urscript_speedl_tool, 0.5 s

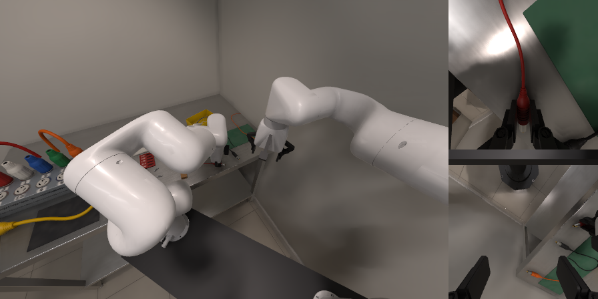R 163 444 386, 0 100 0, -90 0 43, 89. L -33 626 484, 0 100 0, 12 0 99, 17. Camera 652, 0 74 67, 100 0 0

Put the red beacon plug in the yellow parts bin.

speedl(in_tool([0.000, 0.000, 0.000, 0.00, 0.00, 0.00]), a=5) # right
rq_move(0) # right
speedl(in_tool([0.000, 0.006, -0.033, 0.00, -0.02, -0.02]), a=5) # left
rq_move(254) # left
